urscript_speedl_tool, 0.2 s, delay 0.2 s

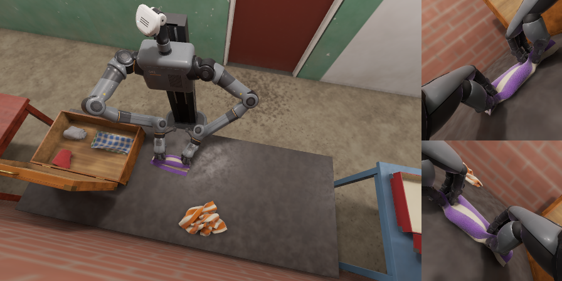R -268 1211 401, -1 96 -30, -5 -30 -95, 6, tips 16 36 122, 25 58 124, 6 59 124, -13 55 121. L -132 1212 375, -21 90 -39, 43 44 79, 3, tips 18 -36 124, 24 -54 126, 6 -56 125, -13 -49 120. Base. Camera 1999, 2 92 39, 100 -3 0

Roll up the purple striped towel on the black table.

speedl(in_tool([-0.002, 0.010, -0.024, 0.13, 0.02, 0.04]), a=5) # right
rq_move(255) # right
set_thumb([0.000, 0.000, 0.000]) # right
set_index([0.000, 0.000, 0.000]) # right
set_middle([0.000, 0.000, 0.000]) # right
set_ring([0.000, 0.000, 0.000]) # right
speedl(in_tool([-0.001, -0.014, -0.015, -0.16, 0.03, 0.00]), a=5) # left
rq_move(255) # left
set_thumb([0.000, 0.000, 0.000]) # left
set_index([0.000, 0.000, 0.000]) # left
set_middle([0.000, 0.000, 0.000]) # left
set_ring([0.000, 0.000, 0.000]) # left
set_base([0.000, 0.000, 0.00])
